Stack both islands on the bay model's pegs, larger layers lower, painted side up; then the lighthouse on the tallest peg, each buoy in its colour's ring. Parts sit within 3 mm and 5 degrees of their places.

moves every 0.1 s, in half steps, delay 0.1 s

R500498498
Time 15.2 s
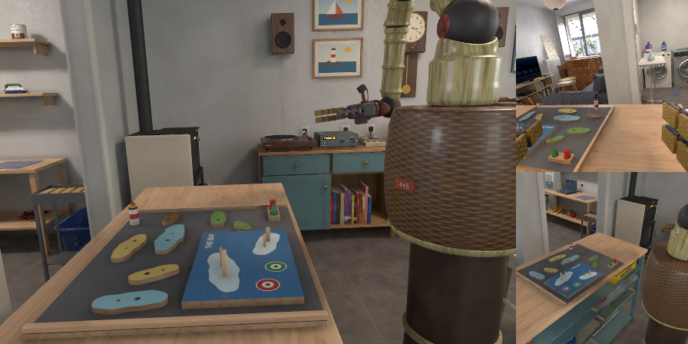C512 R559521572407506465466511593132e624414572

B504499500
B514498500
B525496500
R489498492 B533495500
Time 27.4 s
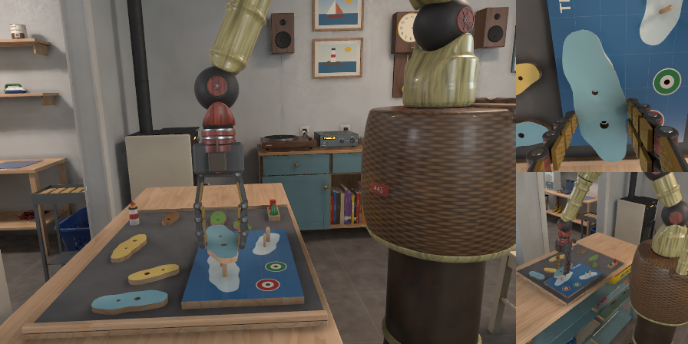C512 R480566412500599488600500503060e532408442

R502508502
R502506502
R499506504
R501506504
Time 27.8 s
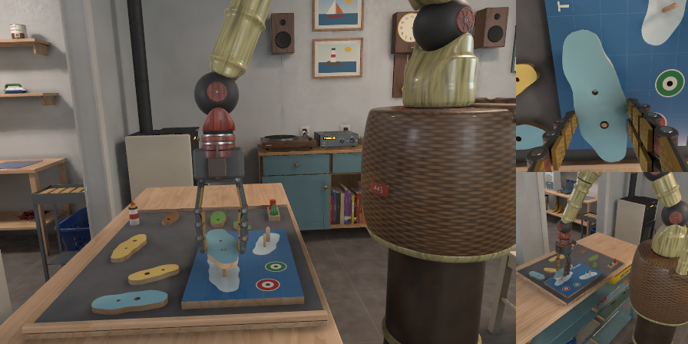C512 R480569412500599488600500503060e531410441

R502506502
R502508502
R502508502
R502508502
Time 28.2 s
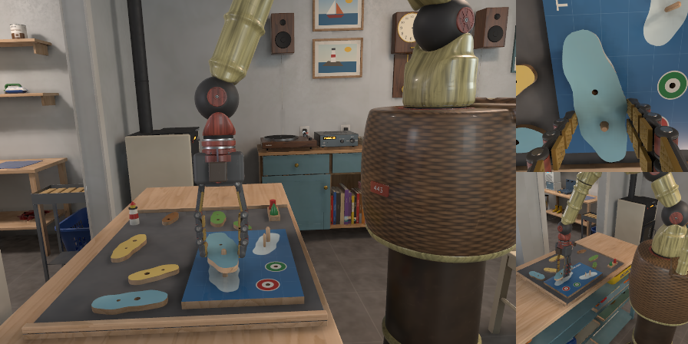C512 R480571412500599488600500503060e530411441

R500506502
R502506502
R500506502
R502506502
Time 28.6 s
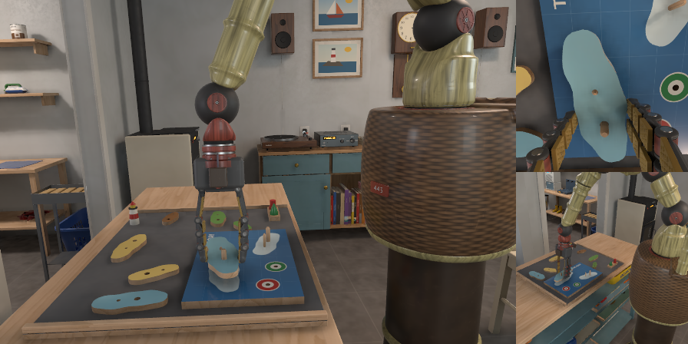C512 R480573412500599488600500503060e529413441

R501506504
R501508504
R502508502
R502508502
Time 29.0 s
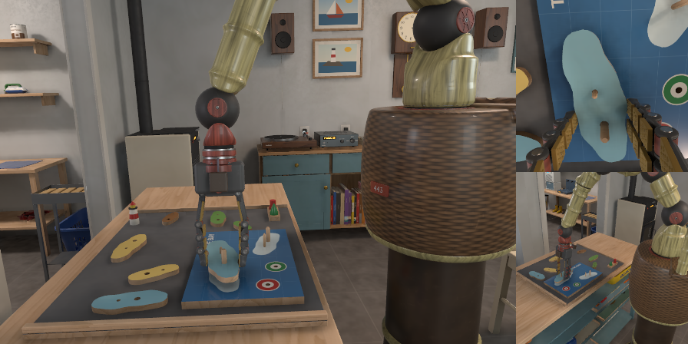C512 R480576412500599488600500503060e528415441

R502506502
R502506502
R502506502
R501508504
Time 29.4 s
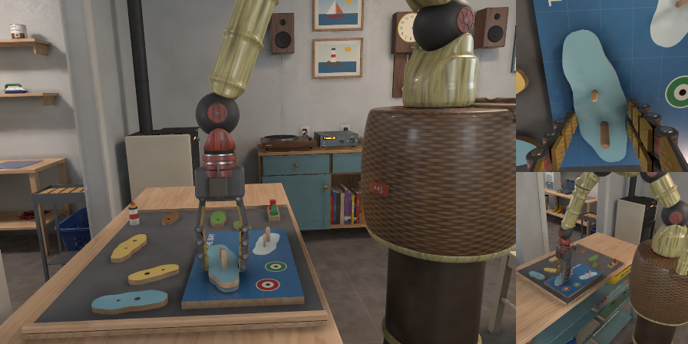C512 R480578412500599488600500503060e528417440

R499506504
R500504502
R502500502
hold
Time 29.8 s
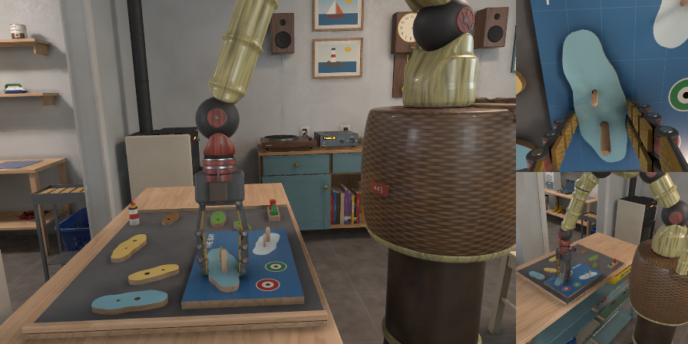C512 R480580412501599488600500503060e527418440

hold
R502498502500500500510
hold
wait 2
R502498502
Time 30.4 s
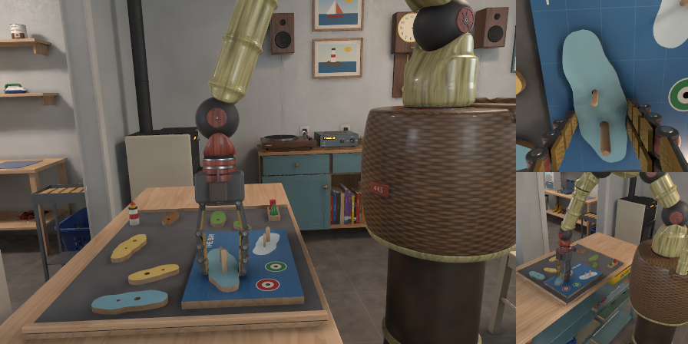C512 R480580412501599488600500503063e527418440

hold
R502486502
R502466502
R488440511500502500500
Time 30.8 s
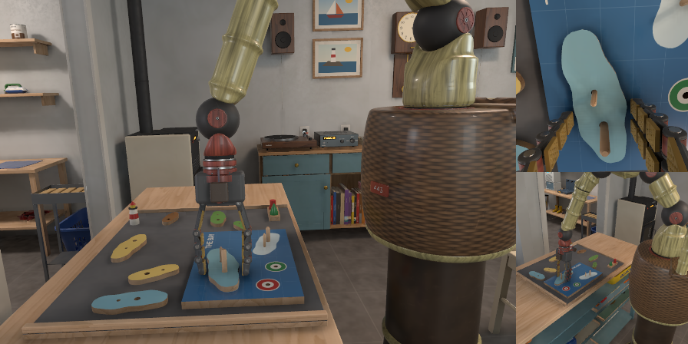C512 R480580412501599488600500503070e527418440

R468418526502504500500
R442422543502506498500
R415448559504508499500
R400478571506508499500
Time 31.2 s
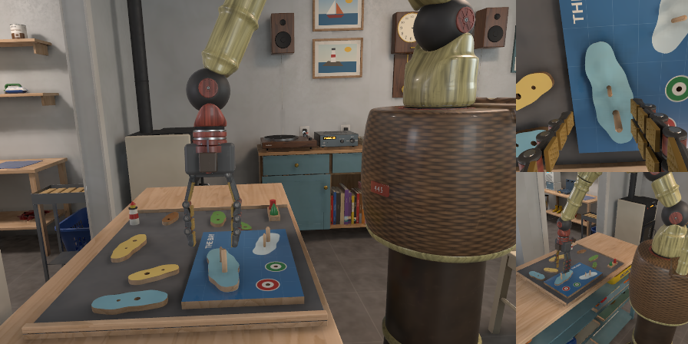C512 R474565417500599488600500500070e529409445

R395492573506510499500
R395496573506510499500
R397496573506510501500
R399496573506510503500
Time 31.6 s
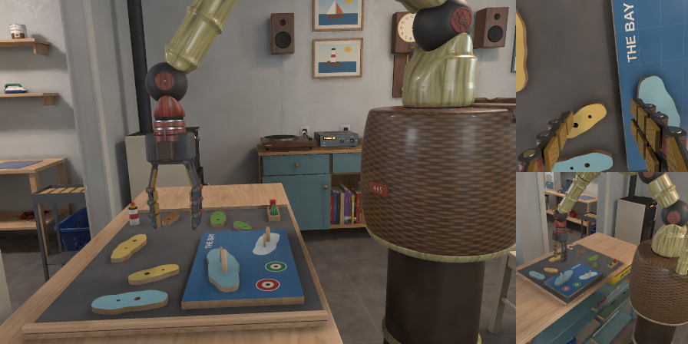C512 R451563432501600492600498493070e520415453

R399498573506510503500
R402508570504510501500
R407528564504508501500
R431542549504506503500
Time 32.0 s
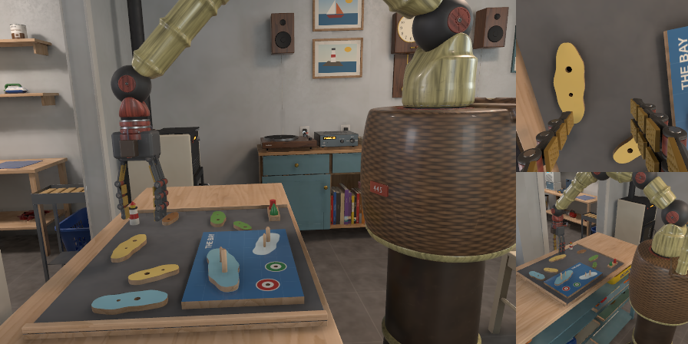C512 R430563448501600496599498486070e511427461

R464544525
R491530507
R502510498
hold
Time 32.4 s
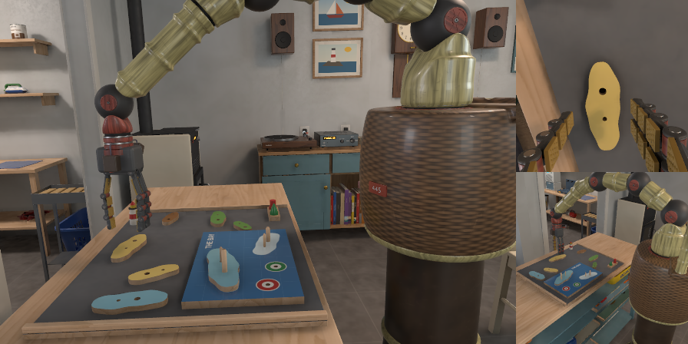C512 R419573455501600497599498483070e505440465

hold
hold
hold
hold
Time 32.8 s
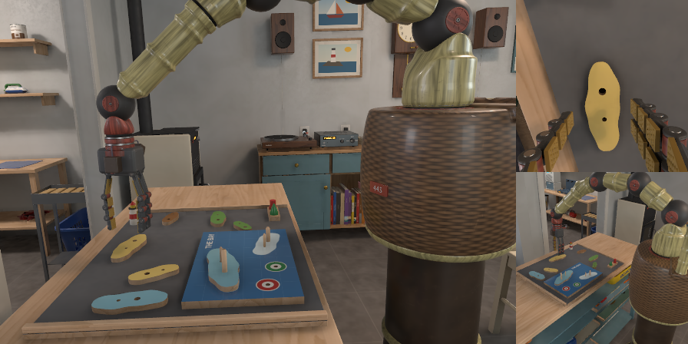C512 R420573455500600497599499483070e505440465

R504496497
R504496497
hold
hold
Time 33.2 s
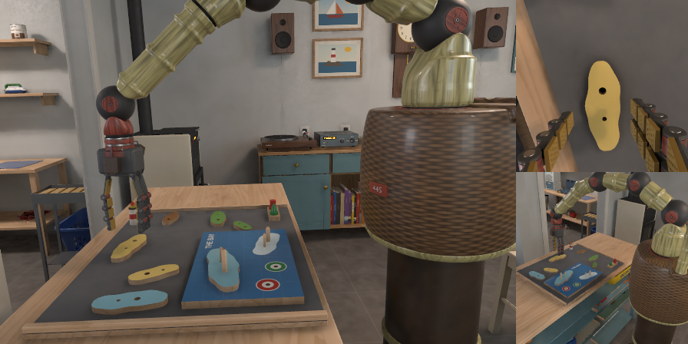C512 R420573454500600497599499483070e505440464

R502506498
R502516498
R504530499
R502536498
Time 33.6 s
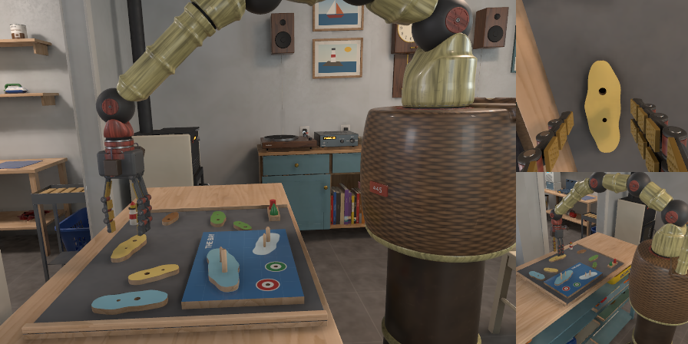C512 R420575454500600497599499483070e505442464

R504534499
R504524499
R504512501
R504506501
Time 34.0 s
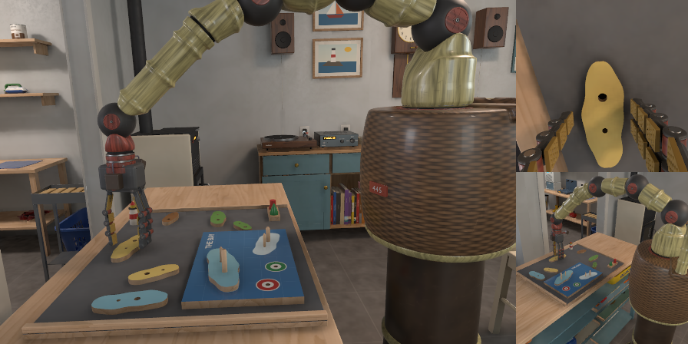C512 R420583454500600497599499483070e504448464

hold
R502498498
hold
hold
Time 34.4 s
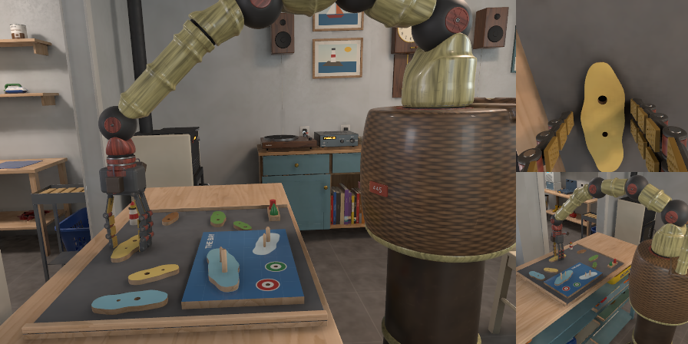C512 R420584454500600497599499483070e503449464

hold
hold
R504494501
hold
R504494501
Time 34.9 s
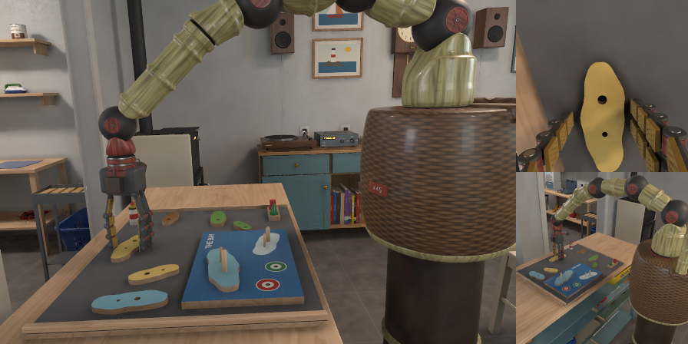C512 R420584454500600497599499483070e503449464

hold
hold
R504496499500502500470
hold
hold
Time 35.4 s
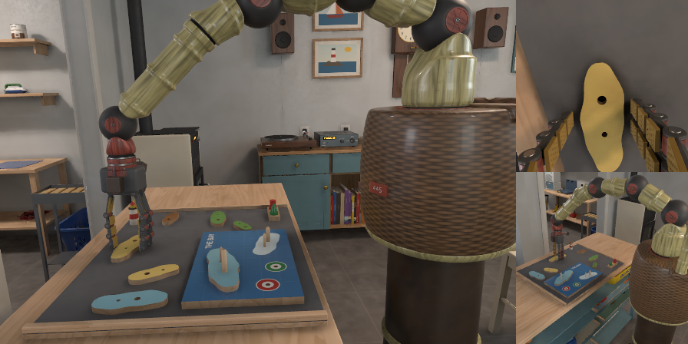C512 R420584454500600497598499483070e503449464

hold
hold
hold
hold
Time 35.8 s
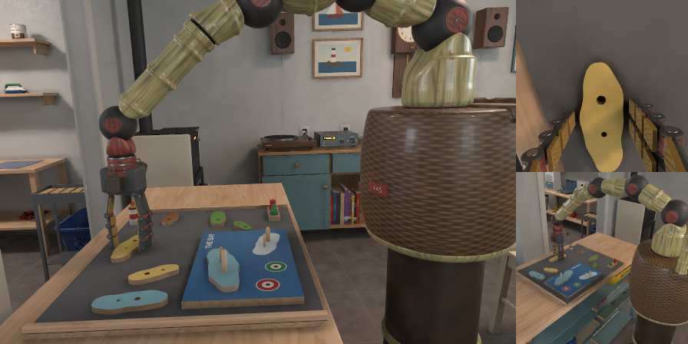C512 R420584454500600497598499482063e503449464

hold
hold
hold
R502494500
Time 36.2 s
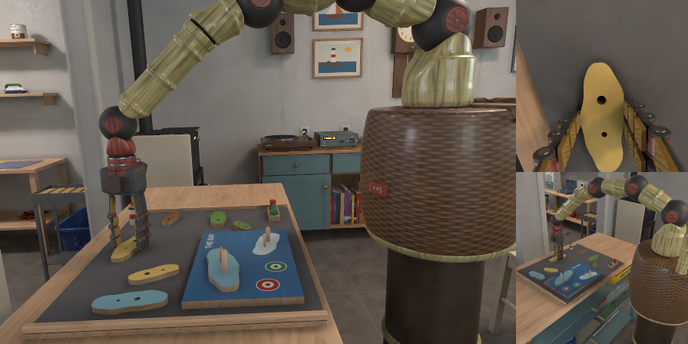C512 R420584454500600497598499482052e503449464

R502488500
R502478498
R506458497500510500500
R511442495500524500500
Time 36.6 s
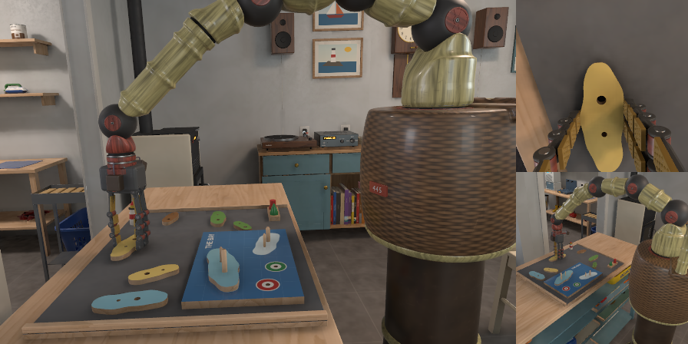C512 R420582454500600497598499482051e504447464

R524432487500544500500
R539434477500562500500
R548446470500568498500
R553460467500570498500
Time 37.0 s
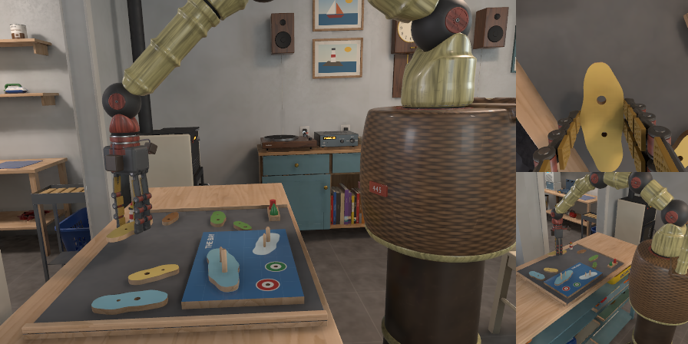C512 R424570452498600497588500453051e508433463

R555474467500570498500
R553480467500570498500
R553484467498570500500
R553488469498570500500
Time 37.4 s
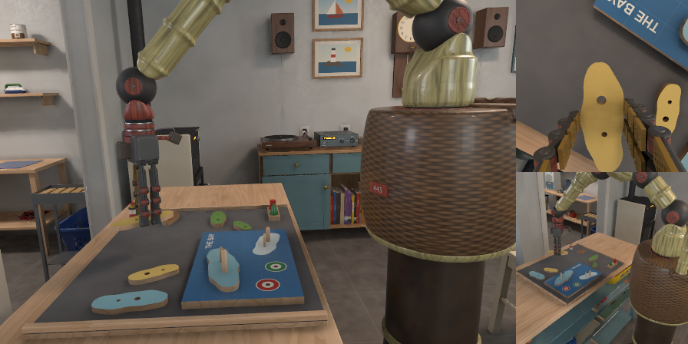C512 R435564444498600499553500415051e514422458

R552492471500570500500
R553494469500570498500
R553496469498570498500
R551496468498570498500
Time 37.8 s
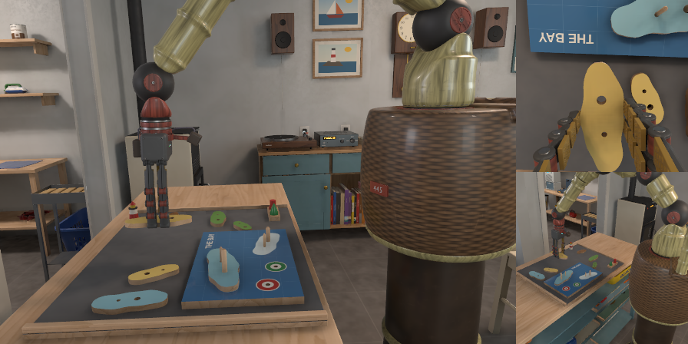C512 R446562437497600500503501400051e519416453

R550496470500570500500
R553496469500570500500
R555498467500570500500
R557496467498570498500
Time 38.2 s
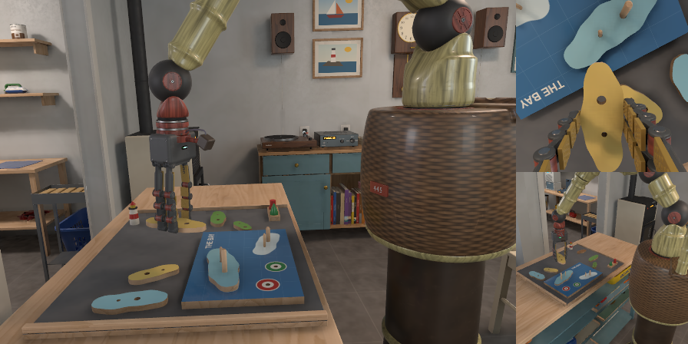C512 R456562430497600502453500412051e524412449

R559498466498572498500
R561500464498570500500
R564500462500568500500
R565502464500564498500
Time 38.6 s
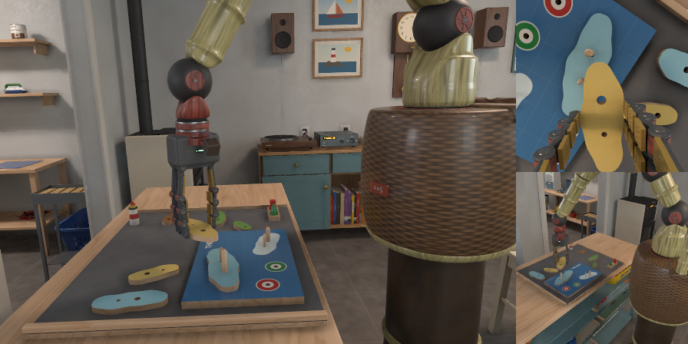C512 R468563422499600503415500447051e529408443

R553504469498544498500
R535506479498524500500
R519502492
hold
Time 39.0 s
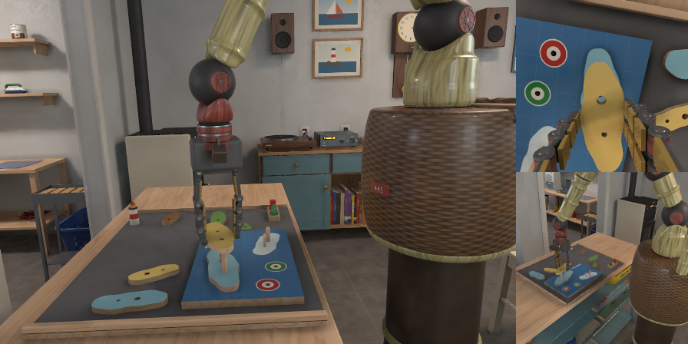C512 R479564415500600503402500479051e533407438

hold
hold
R500496502500502500500
hold
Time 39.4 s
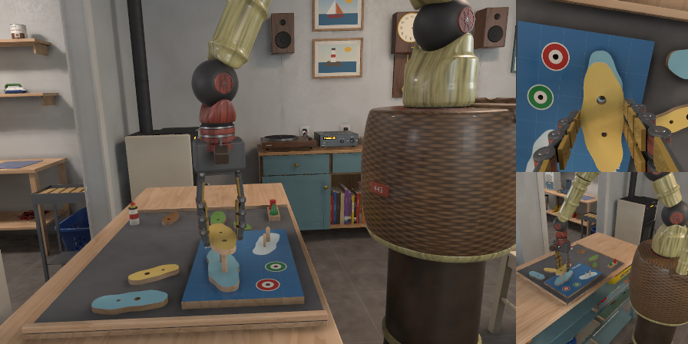C512 R480564415500600503402501479051e533407438

hold
hold
hold
R501498504
R499498506
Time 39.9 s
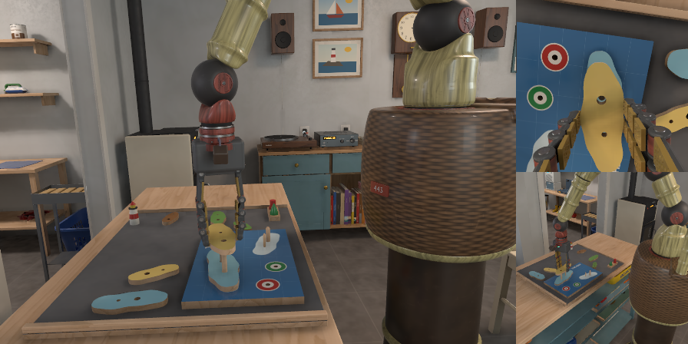C512 R480564415500600503402501480051e533407438

hold
hold
hold
R502498502
R502504502
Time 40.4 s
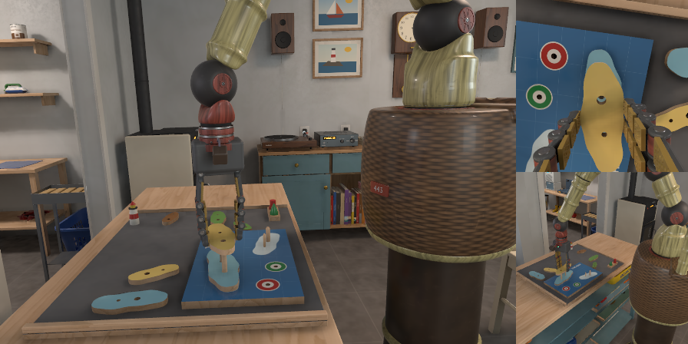C512 R480564415500600503402501480051e533407438

R501508504
R501506504
R502504502
R502506502
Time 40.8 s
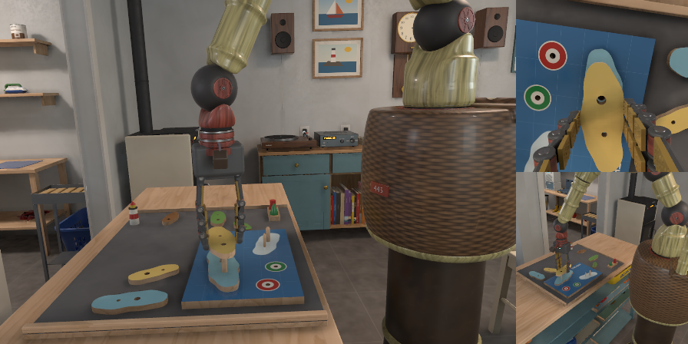C512 R480566415500600503402501480051e532408438

R502508502
R502508502
R502506502
R502506502
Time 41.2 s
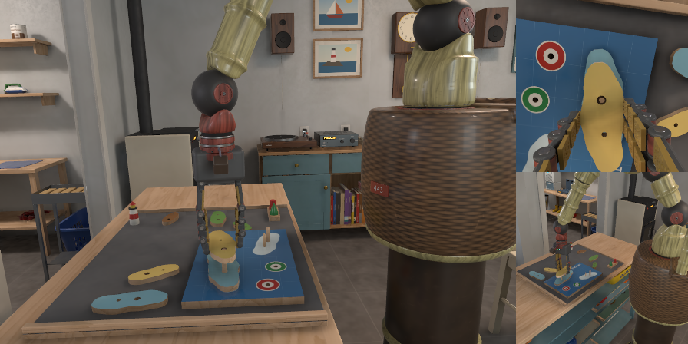C512 R480569415500600503402501480051e532410437

R501506504
R501508504
R502508502
R502508502
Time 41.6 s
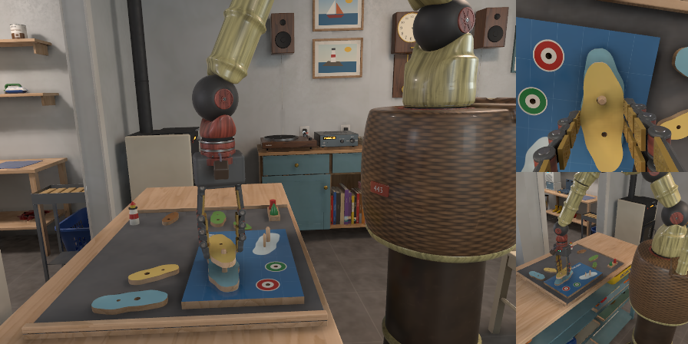C512 R480571415500600503402501480051e531412437

R502506502
R502506502
R502508502
R501508504
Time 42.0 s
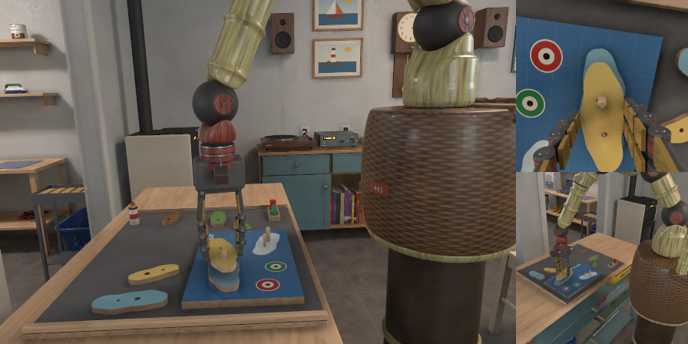C512 R480573415500600503402501480051e530413437

R501506504
R502506502
R502508502
R502508502
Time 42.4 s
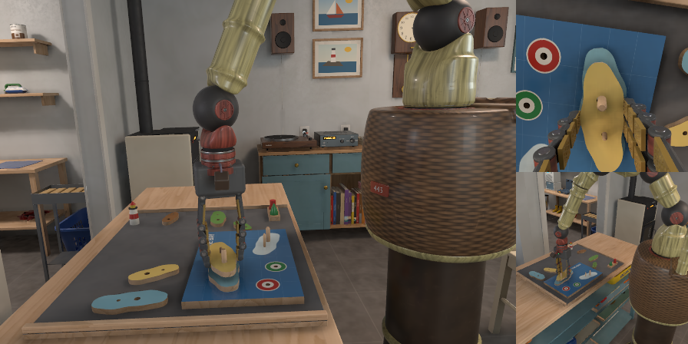C512 R480576415500600503402501480051e529415436

R502506502
R502506502
R502504502
hold
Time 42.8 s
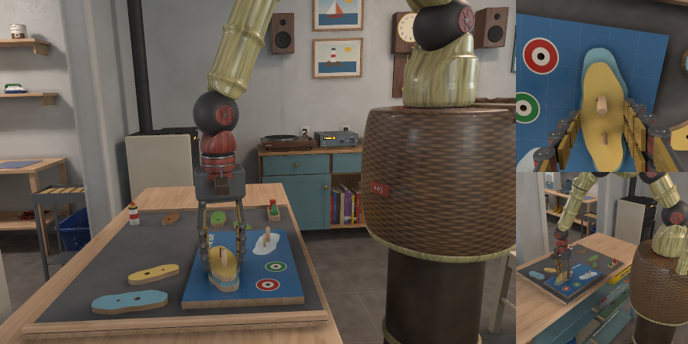C512 R480578415500600503402501480051e529417436

hold
R502500502502500500510
Re487504494
hold
R499498504500500500500
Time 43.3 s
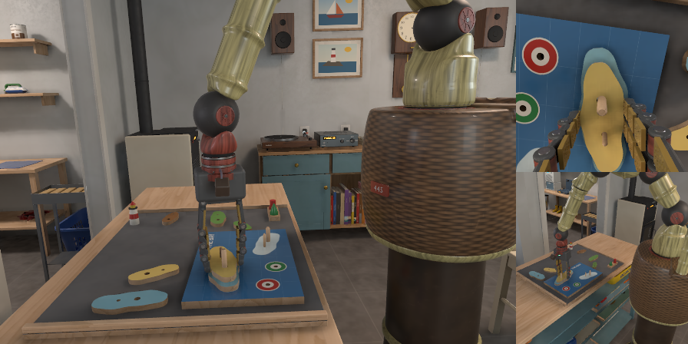C512 R480578415500600504402500480053e528417436

hold
hold
R501490504
R501472506
